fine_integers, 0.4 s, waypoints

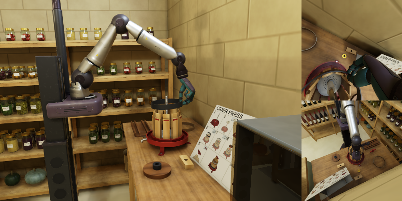R 596 -87 260, -39 7 -92, 89 -25 -39, 0, tips 16 39 124, 24 53 125, 6 54 125, -10 43 56, -22 41 51. Base. Camera 199 -1204 515, 19 96 -20, 98 -20 -3
59604,-8675,26044,-22388,-17119,3898,0,1568,3890,12364,2369,5346,12479,613,5405,12477,-1028,4300,5594,-2190,4147,5083,0,0,0

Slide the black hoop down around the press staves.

59420,-8661,26510,-23065,-17045,4010,0,1720,4817,12048,2265,4915,12318,585,4988,12289,-1043,4329,5580,-2148,4144,5078,2,-67,1
